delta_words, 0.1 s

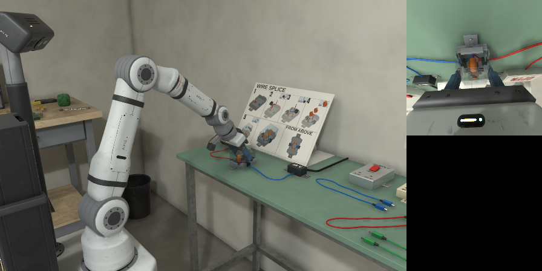R 142 494 1270, 46 82 34, -60 1 80, 58. Base. Camera 534, -1 31 95, 100 3 0

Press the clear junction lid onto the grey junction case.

R down 3 close 10 B500500500
